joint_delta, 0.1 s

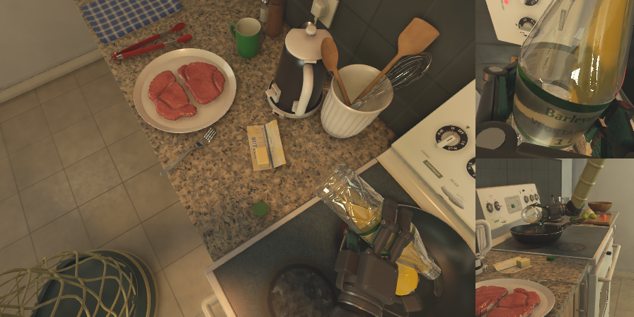R joints 158 41 -65 103 -65 70 134, 509 -922 164, 96 -22 -15, -9 26 -96, 75. Torso joints 619. Camera 367 -698 664, 37 12 -92, 23 -97 -3

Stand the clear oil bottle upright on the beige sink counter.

R476486501503514510491494
